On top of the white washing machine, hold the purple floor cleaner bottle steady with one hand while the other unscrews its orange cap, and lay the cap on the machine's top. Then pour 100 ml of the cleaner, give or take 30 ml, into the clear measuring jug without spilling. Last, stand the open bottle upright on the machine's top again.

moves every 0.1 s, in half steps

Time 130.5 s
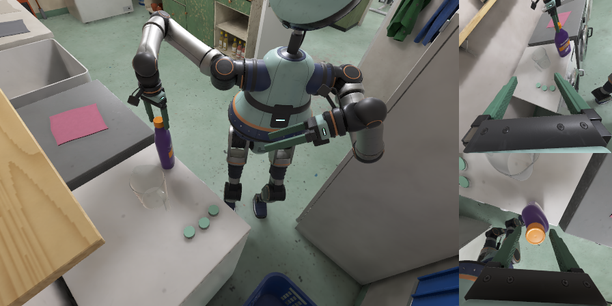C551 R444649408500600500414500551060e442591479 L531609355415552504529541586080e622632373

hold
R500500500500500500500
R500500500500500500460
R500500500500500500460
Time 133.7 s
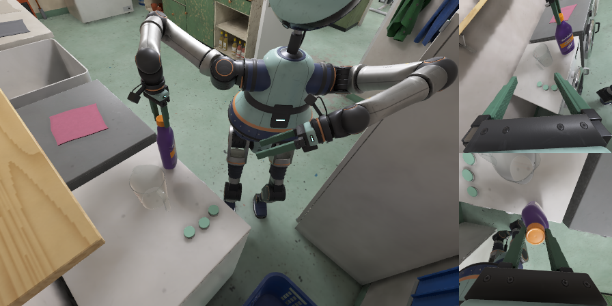C551 R450643402499600500423499563038e440589474 L526620354415552498525543587080e640572388

R574470450498554499500 L459600502502478504500
R577488449498560499500 L463600510506476508500
R568496450498556499500 L470590517509476511500
R554498451500548497500e479510419 L478580520514476512500
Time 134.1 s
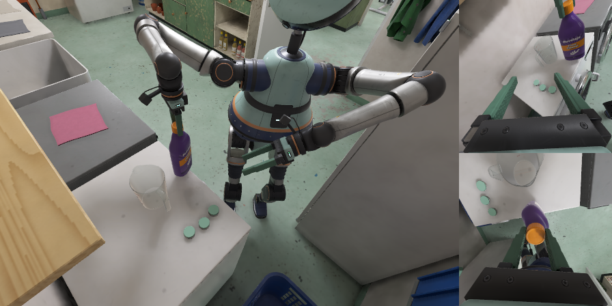C551 R465640392499600500454500589038e435586458 L518641357413548486506539592080e633578382

R543496450501546498500e485506422 L479574522515476513500
R535496443500544500500e499484426 L479570522516476516500
R532494438499544502500e514458436 L483568523516478516500
R531494432497546500500e532436441 L481570526519476518500
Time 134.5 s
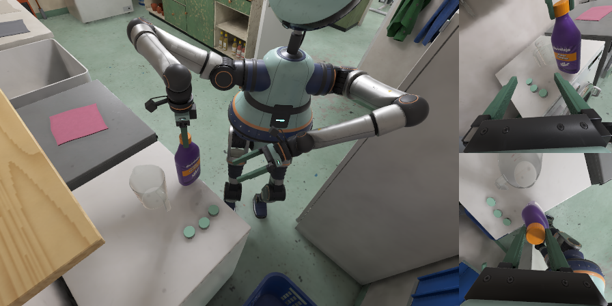C551 R473641379499600501486499599038e435583441 L514656362412540476486527595080e629592375

R531496419498552499500 L471582531523472525500e480646470
R529502412498552499500 L459588531525470529500
R526512425497542500500 L448580519522472529500
R520520449497528500500 L441562511517478527500
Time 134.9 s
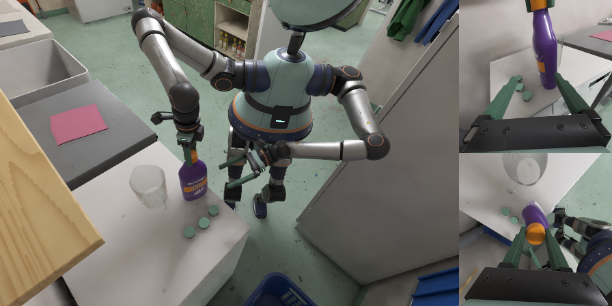C551 R479644363500600501520499598038e446571426 L504673367411527463463505593080e622625371

R513524472497516500500 L449538502509488518500
R509520484499510502500 L465518494504496508500
R504508493 L484506494
hold
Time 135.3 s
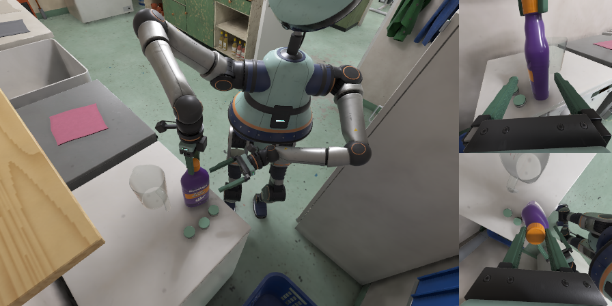C551 R481648359500600500526500597038e449569421 L497677367411523461460500591080e616638374

R500494500
hold
hold
R500500500 L483506496500498500500
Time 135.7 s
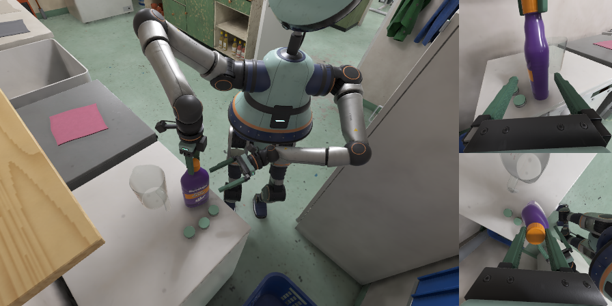C551 R481648359500600500526500597038e449569421 L497677367411523461459500591080e616638374

R500504500 L462510489
R499506502 L442516482500498500500
R500504500 L431518476500496500500
R502500501 L434516476
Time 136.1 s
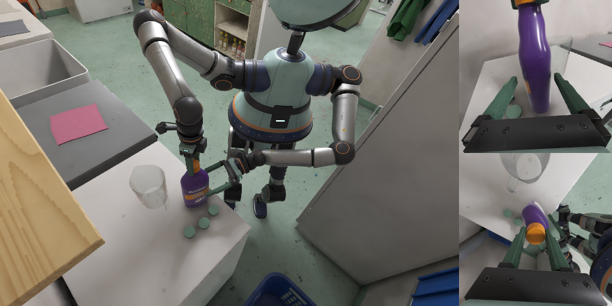C551 R481649359500600500526500597038e449569420 L484681362412523459457500591080e605641377

L443516478500498500500
L454514480
L463510485
L479504490
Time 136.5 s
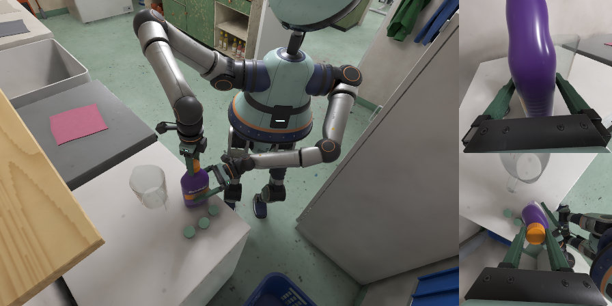C551 R480649359500600500526500597038e449569420 L474683358412522458457500590080e595644380

hold
hold
hold
L500500500500500500460
L500500500500500500460
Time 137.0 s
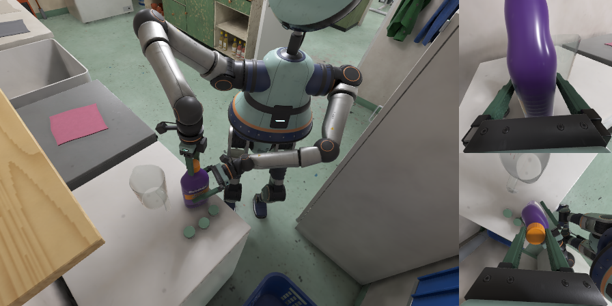C551 R480649359500600500526500597038e449569420 L474683358412523458457500590079e594644381

L500500500500500500460
L500500500500500500460
L501500498500500500460
L501500498500500500490
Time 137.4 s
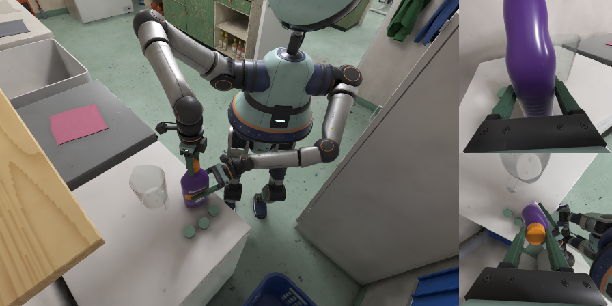C551 R481649359500600500526500597038e449569420 L474683358412523458457500590061e594644381

R500500500500496500500 L501500498500500500490
R500500500500480500500 L501500498500498500490
R500500500500456500500
R499500502500424500500 L499500502500504500500
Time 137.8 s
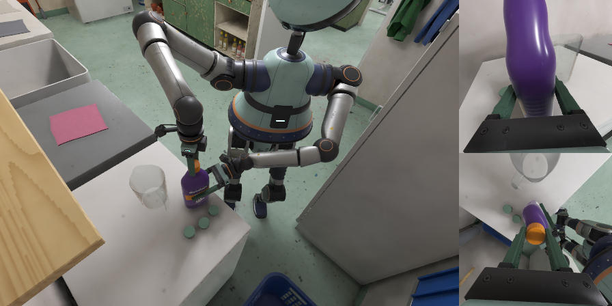C551 R481649359500600500505500600038e448570420 L474683358413523456455500589061e593644381

R499500502500398500500
R500500500500388500500
R500500500500390500500
R500500500498392499500e478530495
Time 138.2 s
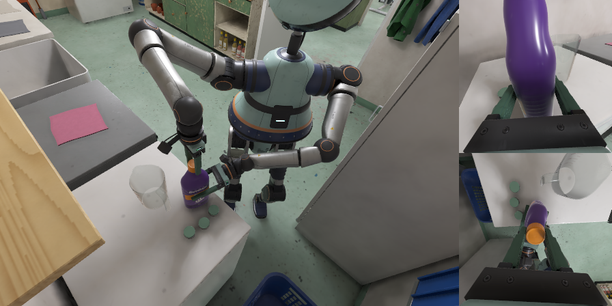C551 R481649359500600500431500572038e444575419 L474683358412523458457500590061e594644381

R500500500498392499500
R500500500498390499500
R500500500498392499500
R500500500498392499500
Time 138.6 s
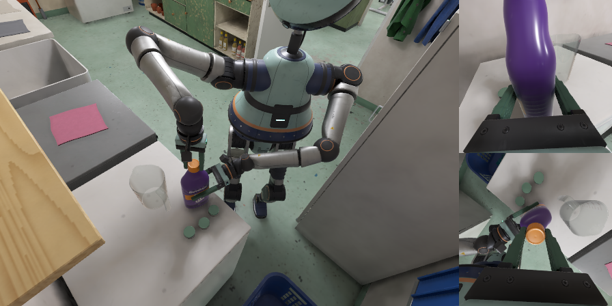C551 R480649359499600500400499500038e441580418 L474683358412523458457500590061e594644381

R500500500497390497500
R500500500497390497500e488524498
R501500498500392497500
R501500498500392497500
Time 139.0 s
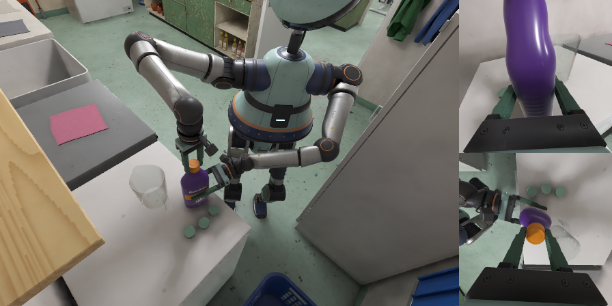C551 R480649359499600501432500427038e440583417 L474683358412523458457500590061e594644381

R503500500498392496500
R502500501498392496500e491524498
R502500501500392497500
R502500501501392496500
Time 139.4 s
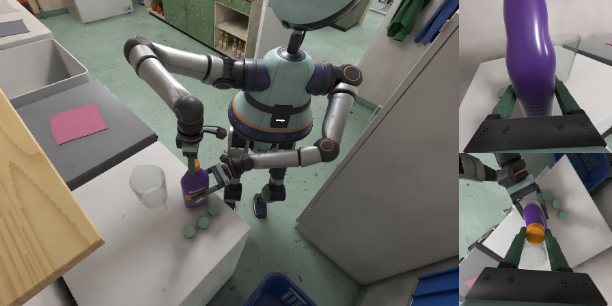C551 R480649359498600500506500400038e439586417 L474683358412523458457501590061e594644381

R502500501501390496500
R502500501501390496500
R502500501501390496500
R502500501501392496500e494516498
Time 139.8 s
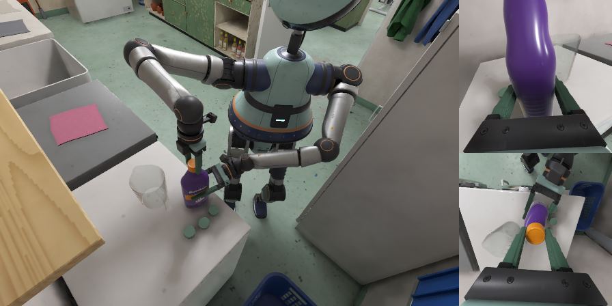C551 R480648359499600499577501437038e438588417 L474683358412523458457501590061e594644381

R502498501501392498500
R502498501501390498500
R502496501503394497500
R499494502501412498500
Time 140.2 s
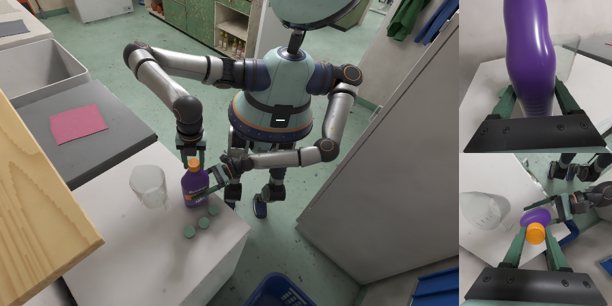C551 R481648359500600500599500510038e437590416 L474683358412523458457500590061e594644381

R500494500500434500500e497512497
R500496500500464500500
R500500500500488500500
hold
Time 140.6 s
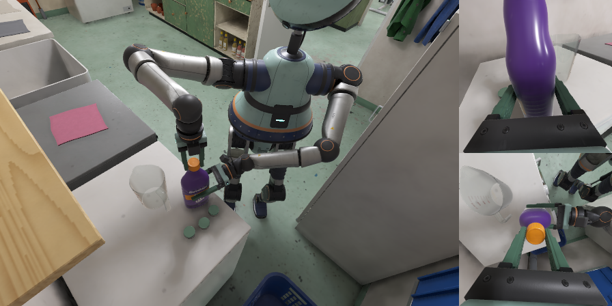C551 R481647359500600500594500533038e437592416 L474683358412523458457500590061e594644381

hold
Re503490503
Re508474506
Re511464509
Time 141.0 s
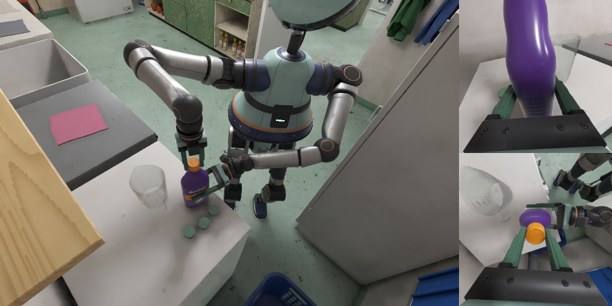C551 R481647359500600500595500533038e438589417 L474683358412523458457500590061e594644381

Re514460509
Re516458509
Re519458508
Re522456508
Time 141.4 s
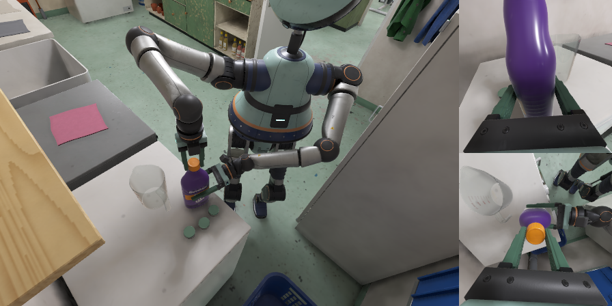C551 R481647360500600500595500533038e441580419 L474683358412523458457500590061e594644381

Re528454508
Re532452506
R500494500e528460508
R500476500e510482506
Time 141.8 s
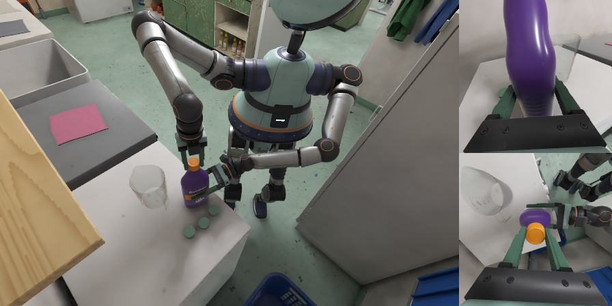C551 R481646360500600500595500533038e447570420 L474683358412523458457500590061e594644381

R495462506500502500500e493502515
R479456524500512500500e479512537
R460462547500524500500e468520562
R442482569500534500500e456536580
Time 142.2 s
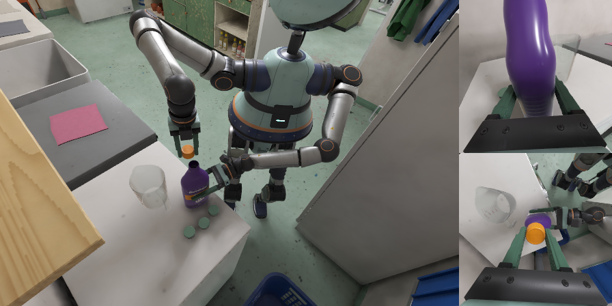C551 R474638367500600499598500520038e443573428 L474683358412523458457500590061e594644381

R434500578502538501500e449562585
R441508573502534501500e455578572
R450510562503532503500e474554565
R453514559503532503500e498514571
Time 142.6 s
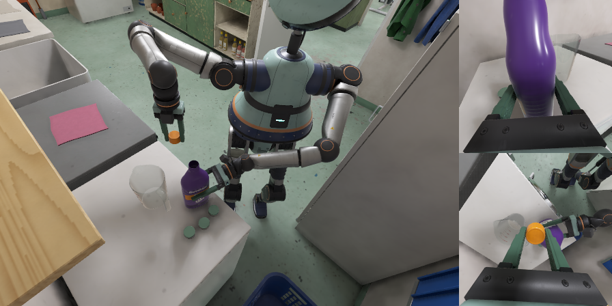C551 R462639382500600499600500494038e434587445 L474683358412523458457500590061e594644381

R449526564503538503500e513492587
R445542566502544501500e525482589
R450564560502548501500e528482576
R460584550502550501500e524484552
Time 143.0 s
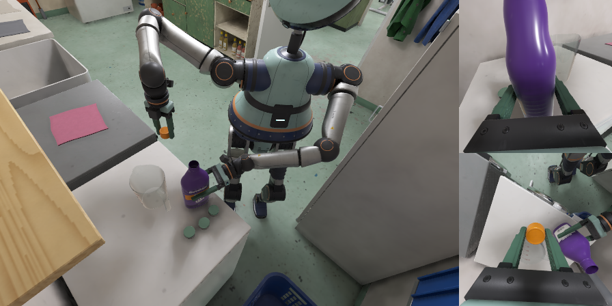C551 R451651395500600500592500462038e438584463 L474683358412523458457500590061e594644381

R472598536502546501500e513490522
R481606523500544500500
R487610515500542500500
R491610514500540500500
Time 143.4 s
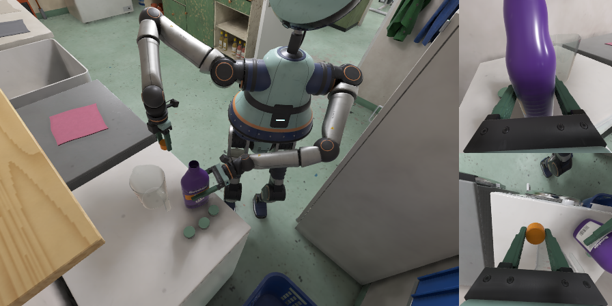C551 R447674400500600500575500434038e438583464 L474683358412523458457500590061e594644381

R491608514500540500500
R490604512500538500500
R492590509500532500500
R495570506500522503500
